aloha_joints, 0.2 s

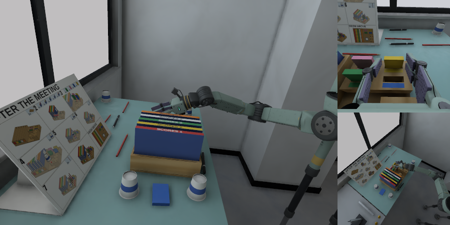R joints 72 70 -76 106 -137 53 33, 899 -168 875, 89 3 -46, 3 -100 1, 57. Torso joints 579. Base. Camera 813 675 1269, 2 -91 -41, -99 -7 10
[1.257, 1.230, -1.328, 1.858, -2.391, 0.925, 0.576, 0.48, 0.579, 0.000, 0.000, 0.000]

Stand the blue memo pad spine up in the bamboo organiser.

[1.292, 1.274, -1.308, 1.895, -2.293, 0.897, 0.485, 0.48, 0.579, 0.000, 0.000, 0.000]
